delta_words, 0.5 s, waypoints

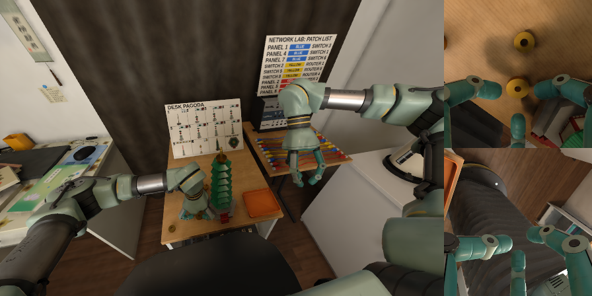R 235 352 264, 13 80 -58, 17 -60 -79, 22, tips 0 -16 133, 18 10 147, -18 11 146. L -93 587 274, 0 100 0, 3 0 100, 40, tips 0 28 133, 24 -14 133, -24 -14 132. Base. Camera 613, 0 66 75, 100 0 0

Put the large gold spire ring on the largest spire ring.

R right 0 tipaway 0 close 1t500500500i499499501m500499500 L down 26 tipaway 0 close 1t500500500i499501500m501500500 B501500500
